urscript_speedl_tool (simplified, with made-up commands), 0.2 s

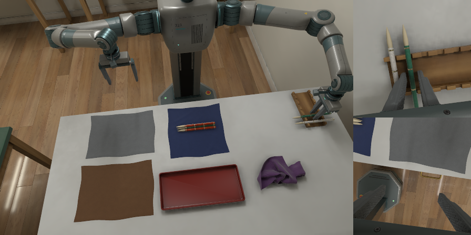R -323 861 743, 0 100 0, -99 0 -11, 128. L 675 1044 612, 0 100 0, -11 0 99, 27. Base. Camera 1934, -5 86 51, 100 6 0

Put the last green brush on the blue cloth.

right: speedl(in_tool([0.000, 0.000, 0.000, 0.00, 0.00, 0.00]), a=5)
right: rq_move(0)
left: speedl(in_tool([-0.001, 0.000, -0.002, 0.00, 0.00, 0.00]), a=5)
left: rq_move(239)
set_base([0.000, 0.000, 0.00])
